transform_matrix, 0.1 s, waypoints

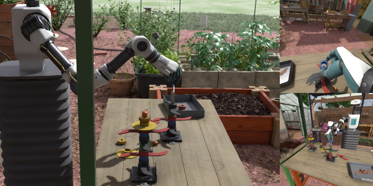R 608 -364 279, 30 39 -87, 79 -61 0, 17, tips 16 24 124, 15 66 125, 7 45 64, -10 42 57, -22 42 51. Base. Camera 194 -2081 788, 15 94 -31, 99 -15 1
matrix: 0.530 0.791 0.305 0.608 0.687 -0.612 0.393 -0.364 0.497 0.001 -0.868 0.279; gripper: 0.017; thumb: 0.016 0.024 0.124; index: 0.015 0.066 0.125; middle: 0.007 0.045 0.064; ring: -0.010 0.042 0.057; little: -0.022 0.042 0.051
base: 0.000 0.000 0.000

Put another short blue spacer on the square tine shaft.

matrix: 0.530 0.792 0.304 0.608 0.687 -0.611 0.393 -0.364 0.497 0.001 -0.868 0.264; gripper: 0.001; thumb: 0.017 0.032 0.123; index: 0.016 0.058 0.124; middle: 0.007 0.044 0.064; ring: -0.010 0.043 0.056; little: -0.021 0.041 0.052
